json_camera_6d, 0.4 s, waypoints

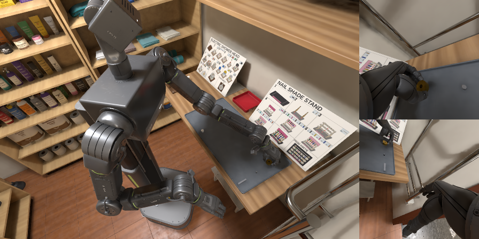R 128 354 722, 11 65 75, 96 14 -26, 81, tips 13 -10 103, 18 89 104, 3 90 105, -11 90 102, -24 88 86. L 470 221 917, 12 65 75, -88 -29 38, 23, tips 13 -22 105, 20 -57 105, 5 -58 105, -8 -35 49, -18 -34 45. Base. Camera 925, -11 -65 -75
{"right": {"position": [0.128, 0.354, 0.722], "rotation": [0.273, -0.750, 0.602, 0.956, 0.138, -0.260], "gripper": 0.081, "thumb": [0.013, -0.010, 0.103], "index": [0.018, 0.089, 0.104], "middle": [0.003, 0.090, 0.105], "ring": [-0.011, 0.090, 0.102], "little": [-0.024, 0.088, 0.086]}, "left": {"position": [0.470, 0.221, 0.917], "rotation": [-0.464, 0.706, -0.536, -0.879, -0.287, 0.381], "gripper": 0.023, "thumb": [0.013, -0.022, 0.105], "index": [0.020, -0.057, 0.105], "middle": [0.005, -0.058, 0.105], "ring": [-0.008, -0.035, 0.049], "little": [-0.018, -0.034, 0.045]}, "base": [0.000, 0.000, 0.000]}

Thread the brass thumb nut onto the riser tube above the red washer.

{"right": {"position": [0.127, 0.353, 0.722], "rotation": [0.273, -0.749, 0.604, 0.955, 0.138, -0.261], "gripper": 0.081, "thumb": [0.013, -0.010, 0.103], "index": [0.018, 0.089, 0.104], "middle": [0.003, 0.090, 0.105], "ring": [-0.011, 0.090, 0.102], "little": [-0.024, 0.088, 0.086]}, "left": {"position": [0.432, 0.105, 0.960], "rotation": [-0.401, 0.725, -0.560, -0.909, -0.236, 0.345], "gripper": 0.008, "thumb": [0.013, -0.030, 0.103], "index": [0.020, -0.054, 0.104], "middle": [0.005, -0.054, 0.104], "ring": [-0.008, -0.036, 0.047], "little": [-0.018, -0.035, 0.044]}, "base": [0.000, 0.000, 0.000]}
